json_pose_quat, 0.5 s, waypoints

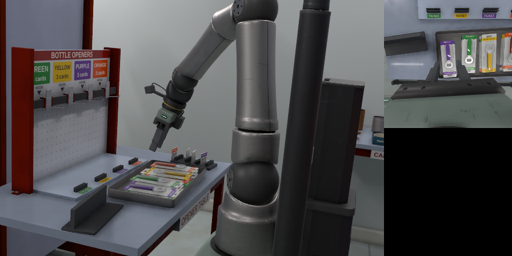R 389 -251 950, 34 3 -94, 10 -99 1, 41. Base. Camera -153 1003 1279, 32 -93 -19, -94 -34 7
{"arm": {"position": [0.389, -0.251, 0.950], "rotation": [0.006, -0.984, -0.051, -0.171], "gripper": 0.041}, "base": [0.000, 0.000, 0.000]}

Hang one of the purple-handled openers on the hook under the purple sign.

{"arm": {"position": [0.393, -0.250, 0.861]}}
